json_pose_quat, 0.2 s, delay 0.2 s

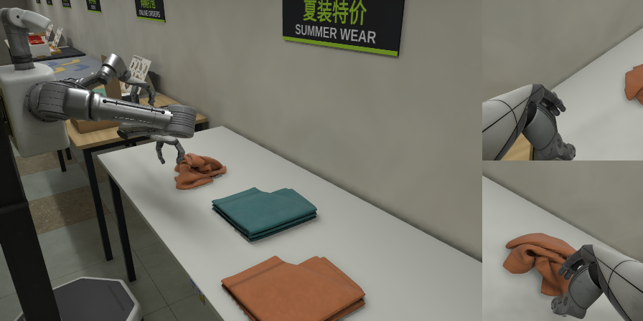R 505 -102 902, 0 0 -100, 89 -45 0, 46, tips 14 20 134, 24 82 135, 6 82 135, -11 82 131. L 558 249 1064, 0 0 -100, -100 0 0, 65, tips 12 -10 134, 25 -91 135, 6 -92 135, -11 -92 131. Base. Camera -158 -1598 1587, 52 75 -40, 81 -58 -4
{"right": {"position": [0.505, -0.102, 0.902], "rotation": [0.000, -0.851, -0.524, 0.003], "gripper": 0.046, "thumb": [0.014, 0.020, 0.134], "index": [0.024, 0.082, 0.135], "middle": [0.006, 0.082, 0.135], "ring": [-0.011, 0.082, 0.131]}, "left": {"position": [0.558, 0.249, 1.064], "rotation": [0.001, 0.707, -0.707, 0.000], "gripper": 0.065, "thumb": [0.012, -0.010, 0.134], "index": [0.025, -0.091, 0.135], "middle": [0.006, -0.092, 0.135], "ring": [-0.011, -0.092, 0.131]}, "base": [0.000, 0.000, 0.000]}

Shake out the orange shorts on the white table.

{"right": {"position": [0.505, -0.098, 0.856], "rotation": [0.001, -0.856, -0.517, 0.002], "gripper": 0.045, "thumb": [0.013, 0.020, 0.134], "index": [0.025, 0.082, 0.135], "middle": [0.006, 0.081, 0.135]}, "left": {"position": [0.558, 0.249, 1.065], "rotation": [0.001, 0.707, -0.707, -0.001], "gripper": 0.064, "middle": [0.006, -0.091, 0.135]}}
